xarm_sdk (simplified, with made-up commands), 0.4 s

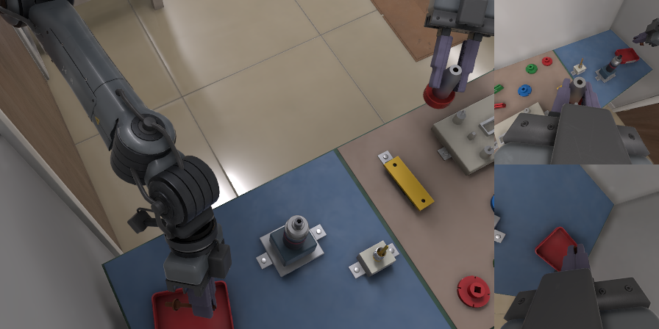R 560 -342 130, 51 -18 -84, 58 -65 50, 4. L 463 112 260, 63 -53 -56, -64 -77 0, 24. Camera 697 -345 914, -36 19 -91, 47 88 0
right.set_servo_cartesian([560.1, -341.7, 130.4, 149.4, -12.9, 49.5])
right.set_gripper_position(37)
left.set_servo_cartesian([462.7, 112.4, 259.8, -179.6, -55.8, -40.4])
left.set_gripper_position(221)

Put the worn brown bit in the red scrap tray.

right.set_servo_cartesian([560.2, -346.0, 70.5, 156.8, -3.7, 59.4])
right.set_gripper_position(0)
left.set_servo_cartesian([462.6, 112.4, 260.0, -179.6, -55.8, -40.4])
left.set_gripper_position(0)
